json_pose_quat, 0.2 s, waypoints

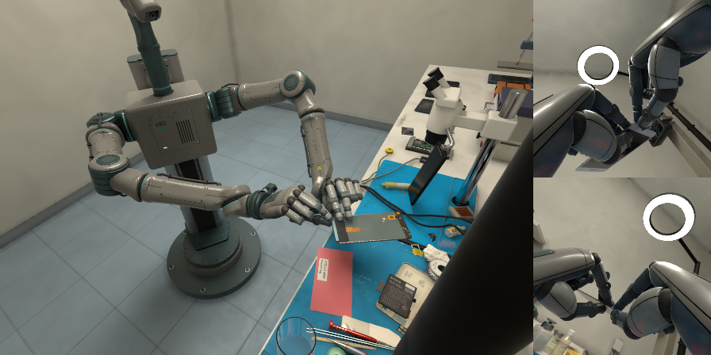R 717 237 167, 74 58 -34, 28 19 94, 0, tips 16 42 122, 18 52 120, 6 34 82, -8 29 68, -17 30 59. L 727 270 167, 96 -29 -1, 1 5 -100, 0, tips 15 -42 120, 23 -53 121, 5 -54 121, -8 -29 64, -17 -31 56. Camera 1022 18 582, -74 24 -63, 37 93 -7
{"right": {"position": [0.717, 0.237, 0.167], "rotation": [0.248, 0.369, 0.730, 0.520], "gripper": 0.000, "thumb": [0.016, 0.042, 0.122], "index": [0.018, 0.052, 0.120], "middle": [0.006, 0.034, 0.082], "ring": [-0.008, 0.029, 0.068], "little": [-0.017, 0.030, 0.059]}, "left": {"position": [0.727, 0.270, 0.167], "rotation": [0.433, -0.407, 0.582, -0.555], "gripper": 0.000, "thumb": [0.015, -0.042, 0.120], "index": [0.023, -0.053, 0.121], "middle": [0.005, -0.054, 0.121], "ring": [-0.008, -0.029, 0.064], "little": [-0.017, -0.031, 0.056]}}

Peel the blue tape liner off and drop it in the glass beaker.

{"right": {"rotation": [0.248, 0.368, 0.732, 0.517], "thumb": [0.018, 0.063, 0.112], "index": [0.020, 0.035, 0.113], "middle": [0.007, 0.033, 0.078], "ring": [-0.008, 0.028, 0.065]}, "left": {"position": [0.727, 0.269, 0.167], "rotation": [0.433, -0.406, 0.583, -0.554], "thumb": [0.020, -0.072, 0.102], "index": [0.018, -0.033, 0.111], "middle": [0.005, -0.040, 0.112], "ring": [-0.008, -0.029, 0.062], "little": [-0.016, -0.030, 0.057]}}
